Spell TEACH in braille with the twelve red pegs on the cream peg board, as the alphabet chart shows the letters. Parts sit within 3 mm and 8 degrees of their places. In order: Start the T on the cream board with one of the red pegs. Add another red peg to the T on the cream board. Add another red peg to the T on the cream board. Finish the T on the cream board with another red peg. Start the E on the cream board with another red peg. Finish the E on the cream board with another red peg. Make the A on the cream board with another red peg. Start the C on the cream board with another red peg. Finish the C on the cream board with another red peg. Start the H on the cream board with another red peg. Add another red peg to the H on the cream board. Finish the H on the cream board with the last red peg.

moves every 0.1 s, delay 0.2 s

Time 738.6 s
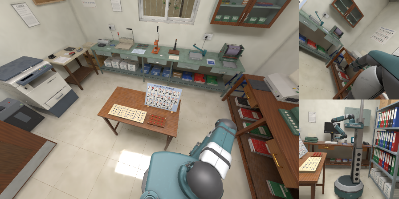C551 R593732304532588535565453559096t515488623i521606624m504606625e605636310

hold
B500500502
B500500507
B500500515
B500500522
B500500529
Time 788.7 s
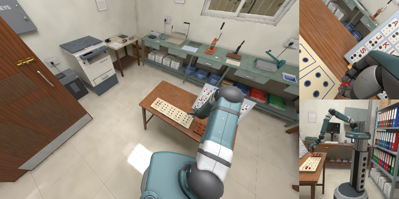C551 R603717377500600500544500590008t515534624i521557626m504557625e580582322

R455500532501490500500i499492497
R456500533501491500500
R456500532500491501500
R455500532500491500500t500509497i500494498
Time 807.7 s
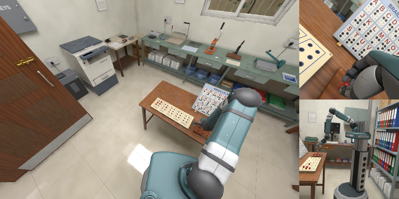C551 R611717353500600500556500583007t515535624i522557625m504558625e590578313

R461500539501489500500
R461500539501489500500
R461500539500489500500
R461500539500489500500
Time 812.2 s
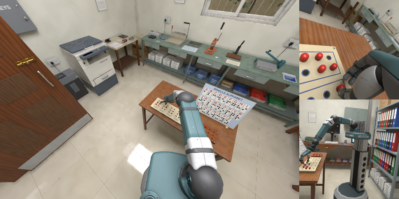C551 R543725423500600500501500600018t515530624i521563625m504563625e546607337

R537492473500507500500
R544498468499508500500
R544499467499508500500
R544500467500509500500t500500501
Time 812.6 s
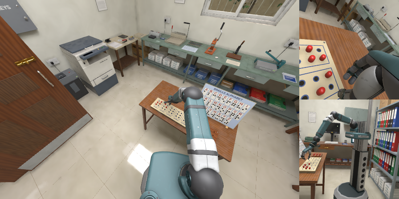C551 R554719415500600501508499600022t515528624i521565625m504565625e551596334

R545500467500509500500
R546500467499509500500
R546500467499509500500
R545500467500510500500
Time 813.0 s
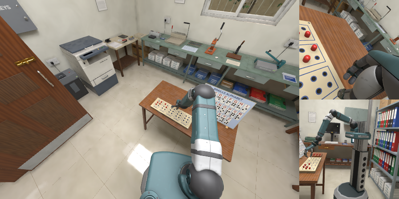C551 R572719401500600500520500598022t515528625i521565625m504565625e561589331

R545500466500510500500
R546500467500510500500
R546501467499510500500
R546500467500511500500
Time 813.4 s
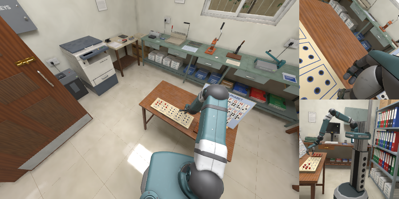C551 R591719386500600500535500594022t515528625i521565625m504565625e571585327

R546500466500511500500
R546500466500511500500
R545500466499511500500
R545501466500511500500
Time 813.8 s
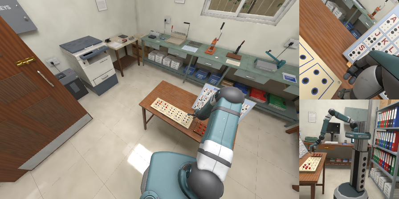C551 R610719372500600500550500587022t515528625i521565625m504565625e583583321

R544502467500511500500
R538505472500509500500
R529507479500507500500
R518506487500504500500
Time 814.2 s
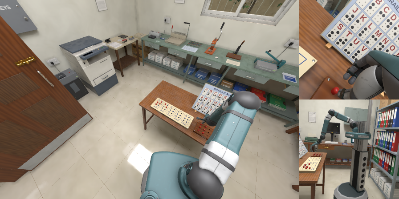C551 R628719359500600500563500577022t515528625i521565625m504565625e594583314

R510503492500502500500
hold
hold
hold
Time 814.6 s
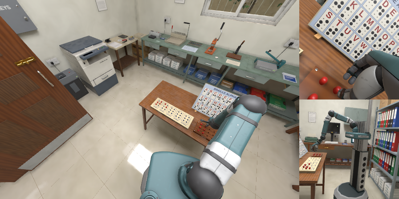C551 R634722354500600500568500574022t515528625i521565625m504565625e599585310

R501509500500500500500
R501517500
R500519500
R500516499t500506500i500495500m500496500
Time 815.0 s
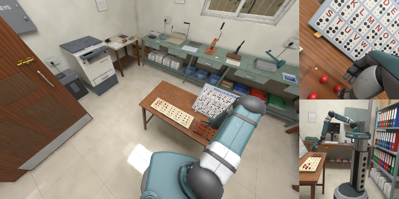C551 R634724354500600500568500574022t515528625i521565625m504565625e600586311

R500511500
R500507500t500506500i500495500m500496500
Rt500506500i500495500m500495500
R500501500t500503500i500495500
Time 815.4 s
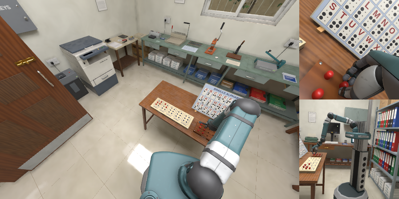C551 R634730354500600500568500574013t515533625i521561625m504562625e601592312

Rt500500499i500500499m500495500
Rt501505499i500497499m501500500
Rt501511497i499494498m501499499
R500499500t501514496i499492498m500498498
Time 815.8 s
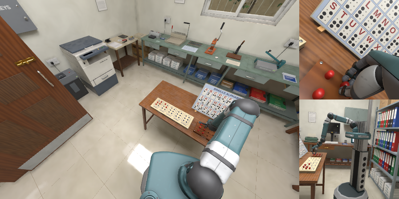C551 R634731354500600500568500574010t515534625i521560625m504558626e601593312

R500494500
R500489500i500492497m500496498
R500484500i500491497
R500480500
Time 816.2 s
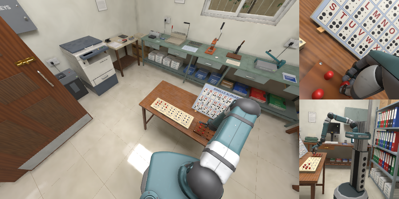C551 R634729354500600500568500574008t515537625i521559626m504559625e601592312

R498478501500499500500
R493479505500498500500
R480485515500495500500t502512496
R466492525500491500500
